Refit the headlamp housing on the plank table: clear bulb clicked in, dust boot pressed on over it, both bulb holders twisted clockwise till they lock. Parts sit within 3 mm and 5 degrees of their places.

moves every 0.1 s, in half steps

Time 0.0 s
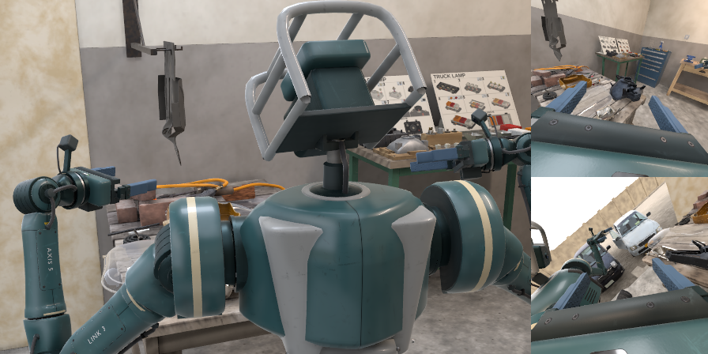C515 R573571535401513510514538592110e638632500 L432576534558508581581508442110e412641462

L500500500500500500460
L499508502499500502460
L496518507496500502460
L493538515493500503460
L490558520491502504460
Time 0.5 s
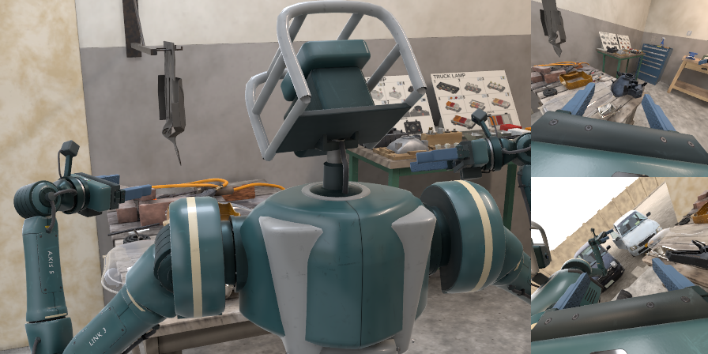C515 R573571535401513510514538592110e638632500 L431581536558511581580508441079e413642461

L487578525489502507460
L483592532486502508464
L482600533485502509500
L482602533484502511500
L482602533484502511500
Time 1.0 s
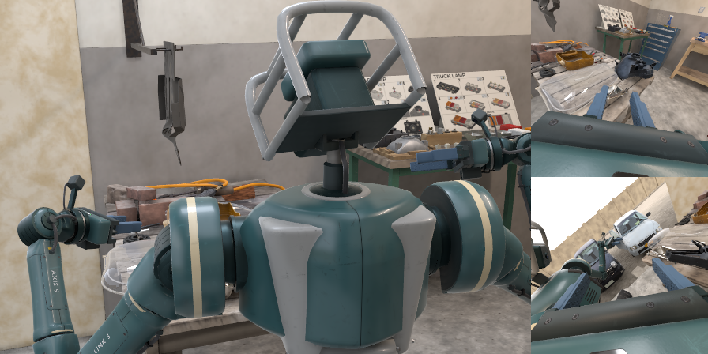C515 R573571535401513510514538592110e638632500 L427606545558526577578506438038e418646457

L481600535483502508500e509508496
L479600534483502508500e509506501
L480600532484502511500e503504502
L480602532484502511500e501502503
L482600533485502509500e499500509
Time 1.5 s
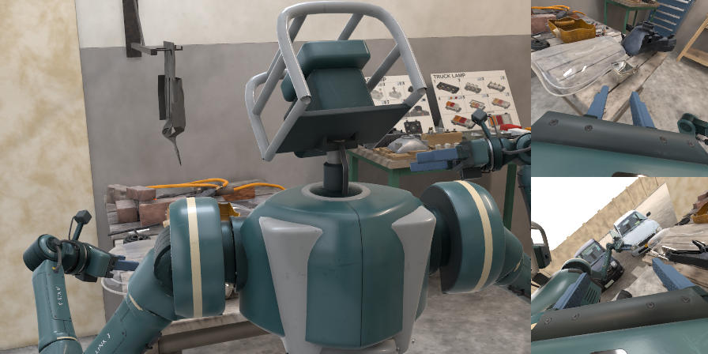C515 R573571535401513510514538592110e638632500 L421632554558541571576503436038e419648457

L482598533485502509500e499498513
L481598531484502511500e498498518
L482592529485500509500e499498521
L483582527486500508500e500498523
L487564520489500507500
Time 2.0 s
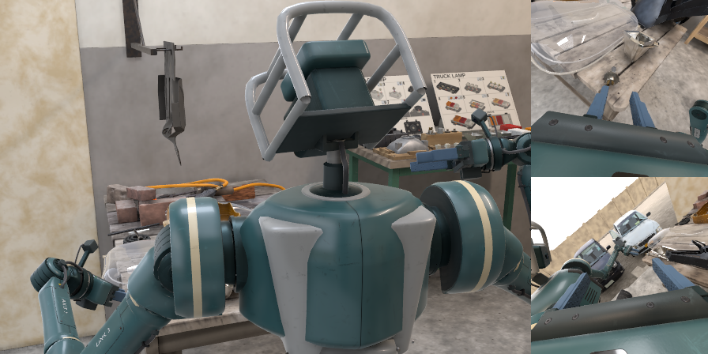C515 R573571535401513510514538592110e638632500 L417656562555554563575500434038e419647462

L492544514492500505500
L493526507496500502500
L497512505
L499504502499500502500
L500500500
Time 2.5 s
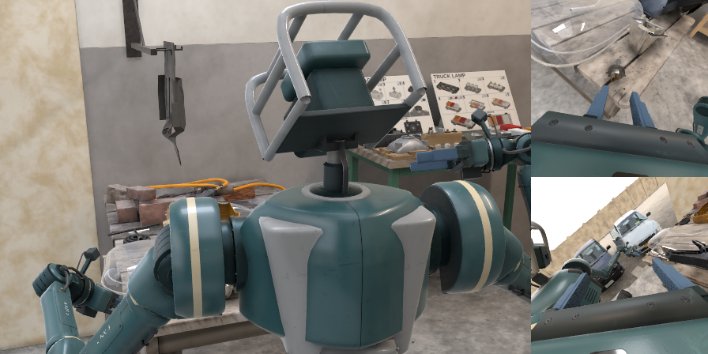C515 R573571535401513510514538592110e638632500 L416661564554557561575500434038e419647464

hold
hold
L501502506
L504504512
L509508520
L514514527
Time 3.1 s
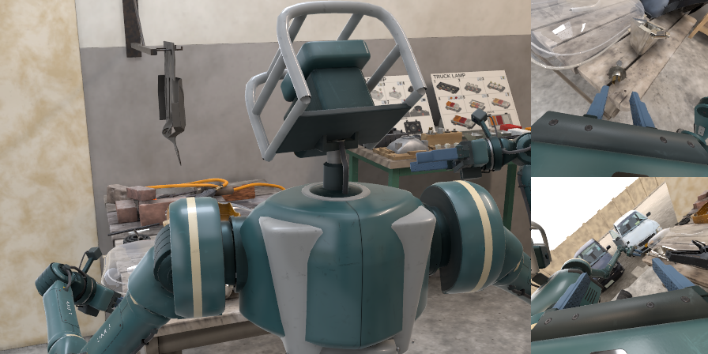C515 R573571535401513510514538592110e638632500 L417662566554557561575500434038e419647466

L517516534
L520520536
L521520531
L519520526
L515516518
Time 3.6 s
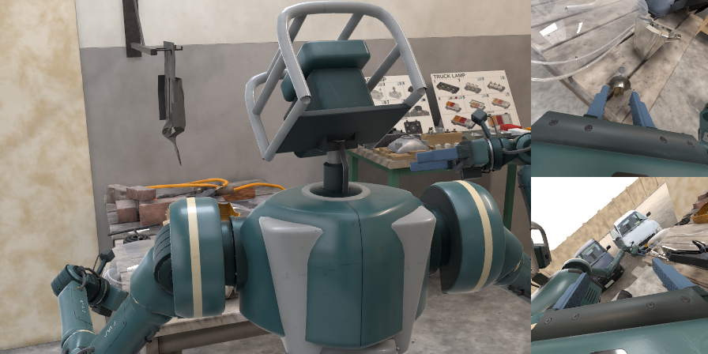C515 R573571535401513510514538592110e638632500 L422667574554557561575500434038e422647472

L510512514
L507508507
L504504505
hold
hold
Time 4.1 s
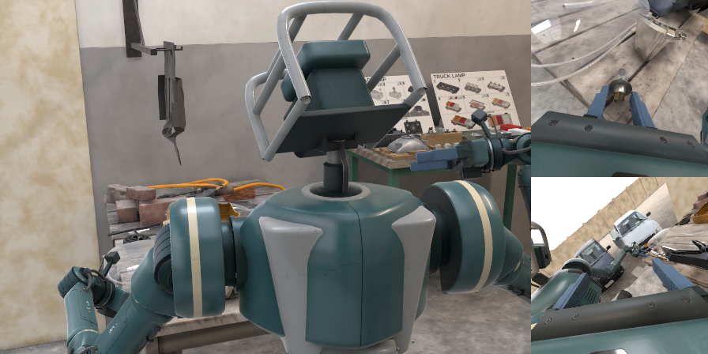C515 R573571535401513510514538592110e638632500 L424669577554558561575500434038e423648474

L498498499501502498462
hold
L500500500500500500500
hold
hold
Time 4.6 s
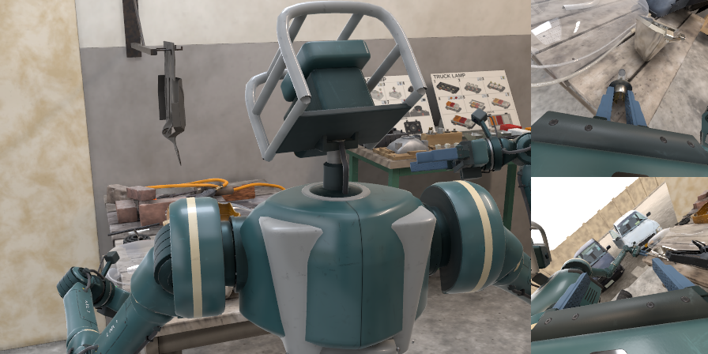C515 R573571535401513510514538592110e638632500 L423668577555557561575500433021e423648474

hold
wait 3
L498494499
L498484496
L496468495e497496501
L494456494
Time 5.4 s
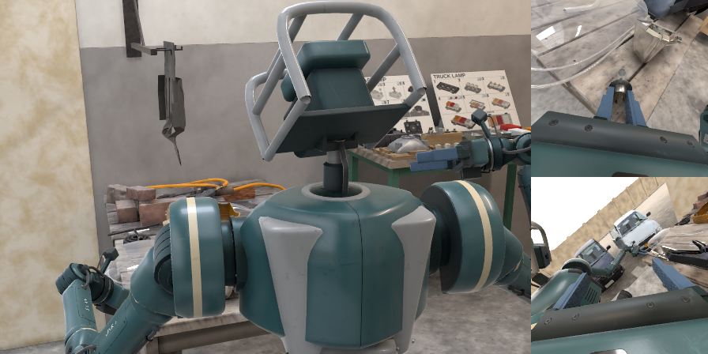C515 R573571535401513510514538592110e638632500 L423666576555557561575500434020e422647474

L494442494
L497428493
L503416495500498500500
L508408498500496500500e484482511
L512402500500496500500e483480520
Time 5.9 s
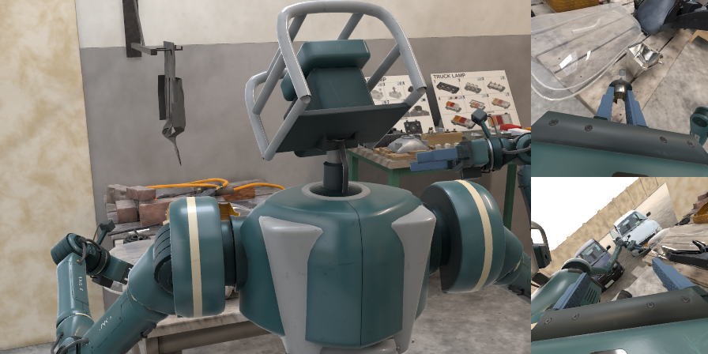C515 R573571535401513510514538592110e638632500 L423646574553558562576500435020e418643474

L514398500499496502500e481474526
L516396501497496501500
L516396501
L516398501498498499500
L516396501499496502500e485456543
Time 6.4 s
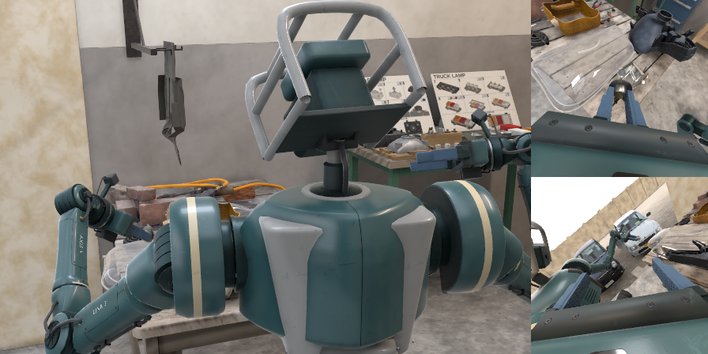C515 R573571535401513510514538592110e638632500 L427619574551559562578499437020e412634482

L521398501499494502500e489454548
L526400500497494501500e490452546
L533410499497492501500e493452545
L546422498496490502500e500456545
L562450498495486504500e502466534
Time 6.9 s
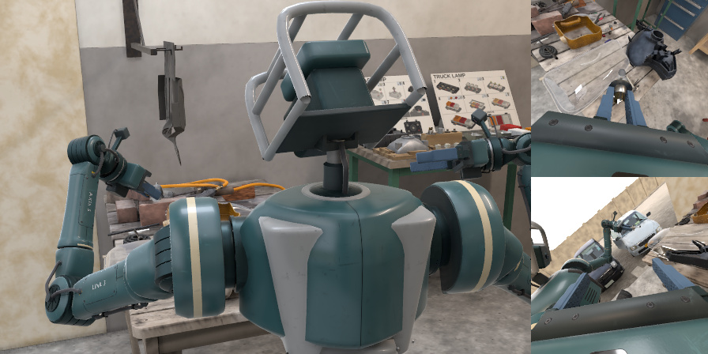C515 R573571535401513510514538592110e638632500 L433596574546562564581499442020e410622494

L572478498492482505500e497472520
L576514495492482505500e500490507
L574538494492482505500e512510507
L566554496493486503500
L551556497494488501500
